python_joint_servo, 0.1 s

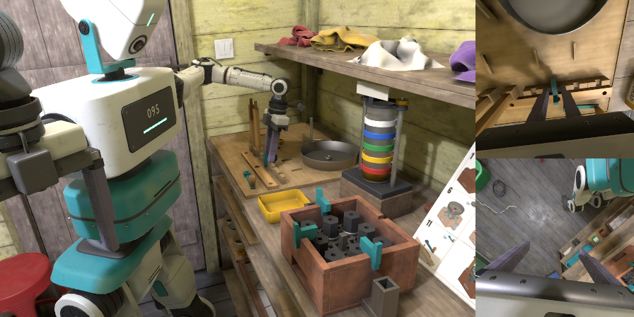R joints 43 112 -9 125 -55 107 -129, 240 -400 1137, 0 0 -100, 34 94 0, 128. L joints 78 97 -89 103 96 -89 -141, 280 511 897, -18 -11 -98, 55 -84 -1, 31. Torso joints 376. Base. Camera 557 -632 1403, -30 87 -40, 95 30 -7
right.servo_j([0.743, 1.950, -0.163, 2.186, -0.962, 1.873, -2.259])
right.gripper.move(0.128)
left.servo_j([1.365, 1.700, -1.548, 1.806, 1.681, -1.557, -2.469])
left.gripper.move(0.031)
torso.move(0.376)
base.move(0.000, 0.000, 0.000)

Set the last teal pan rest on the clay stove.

left.gripper.move(0.000)
